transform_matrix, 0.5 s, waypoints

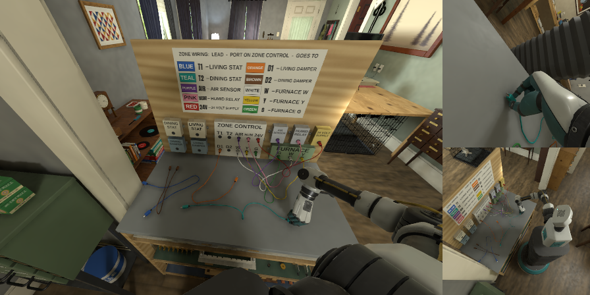R 229 -466 869, 27 25 -93, -80 60 -8, 1, tips 16 36 125, 16 58 126, 7 45 63, -10 43 56, -22 42 51. Base. Head -25 39. Camera 67 -42 1556, 71 -32 -63, -42 -91 0
matrix: -0.535 -0.799 0.273 0.229 -0.763 0.596 0.249 -0.466 -0.361 -0.075 -0.929 0.869; gripper: 0.001; thumb: 0.016 0.036 0.125; index: 0.016 0.058 0.126; middle: 0.007 0.045 0.063; ring: -0.010 0.043 0.056; little: -0.022 0.042 0.051
base: 0.000 0.000 0.000
head: -0.432 0.680

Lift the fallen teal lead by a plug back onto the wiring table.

matrix: -0.536 -0.799 0.273 0.228 -0.762 0.597 0.249 -0.466 -0.362 -0.074 -0.929 0.871; gripper: 0.009; thumb: 0.016 0.029 0.125; index: 0.015 0.064 0.126; middle: 0.006 0.045 0.064
base: 0.000 0.000 0.001
